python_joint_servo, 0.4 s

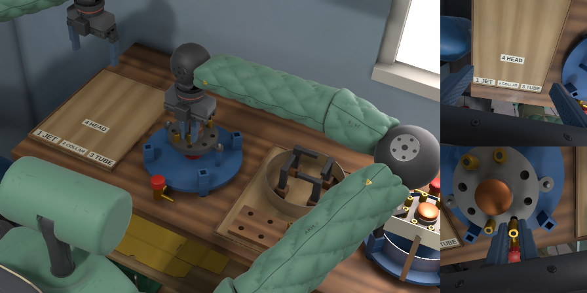R joints 128 29 -99 118 -57 84 -95, 548 25 135, 0 0 -100, 0 -100 0, 14. L joints 133 60 -100 112 120 -106 52, 606 329 222, 0 0 -100, -5 -100 0, 110. Torso joints 329. Camera -453 -546 1188, 65 32 -69, 47 -88 4
right.servo_j([2.229, 0.504, -1.721, 2.056, -0.988, 1.470, -1.662])
right.gripper.move(0.014)
left.servo_j([2.314, 1.053, -1.752, 1.963, 2.086, -1.851, 0.900])
left.gripper.move(0.110)
torso.move(0.329)

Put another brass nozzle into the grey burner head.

right.servo_j([2.225, 0.505, -1.722, 2.061, -0.992, 1.467, -1.659])
right.gripper.move(0.000)
